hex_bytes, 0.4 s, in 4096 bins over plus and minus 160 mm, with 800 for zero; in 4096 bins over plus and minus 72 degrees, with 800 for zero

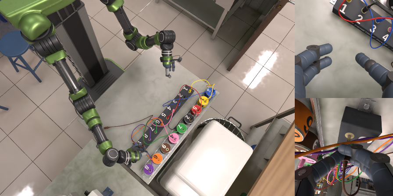R -21 1278 139, 43 79 43, -87 24 43, 0, tips 0 -8 144, 12 0 143, -12 15 147. L 154 1186 589, 26 93 -25, -27 -18 -95, 36, tips 0 27 145, 12 -26 147, -12 -26 147. Base. Camera 1369, 1 94 33, 100 -1 0

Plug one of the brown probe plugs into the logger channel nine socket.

832819841800800800FFF800800800800800800800800800800800800800800800B60800800800800800800800800800800800800
